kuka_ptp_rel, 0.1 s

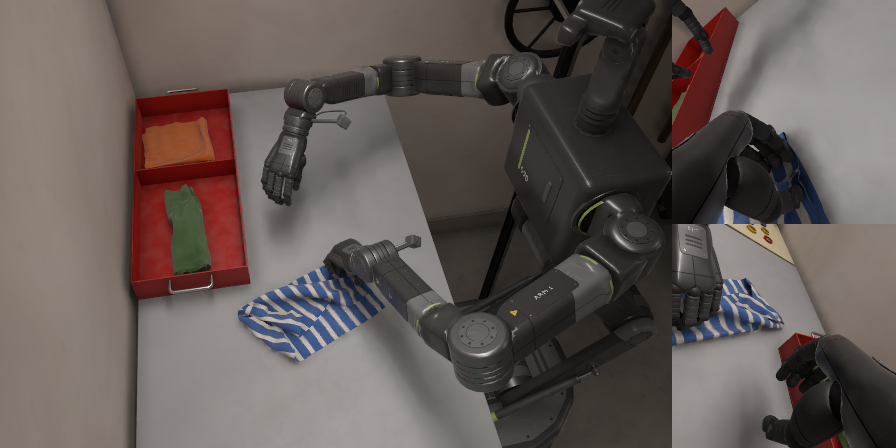R joints 55 47 -41 90 85 -68 -28, 540 -214 118, 8 12 -99, 55 82 14, 40, tips 15 19 124, 21 74 126, 4 75 126, -13 75 122, -28 76 109. L joints 88 25 -109 98 80 -33 5, 435 -34 19, 1 -2 -100, -30 95 -2, 27, tips 15 -26 124, 21 -67 125, 4 -68 125, -12 -68 122, -28 -70 109. Torso joints 311. Base. Camera 647 752 1234, -13 -60 -79, -98 21 0

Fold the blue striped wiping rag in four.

L: PTP_REL {A1 0.00, A2 0.10, A3 0.00, A4 0.05, A5 0.03, A6 0.01, A7 -0.08}
L: GRIP(19.2)
L: SET_thumb({thumb_x -0.7, thumb_y -1.5, thumb_z 0.0})
L: SET_index({index_x 0.0, index_y 2.1, index_z 0.1})
L: SET_middle({middle_x 0.0, middle_y 2.7, middle_z 0.1})
L: SET_ring({ring_x 0.0, ring_y 2.7, ring_z 0.1})
L: SET_little({little_x 0.9, little_y 2.3, little_z 0.0})
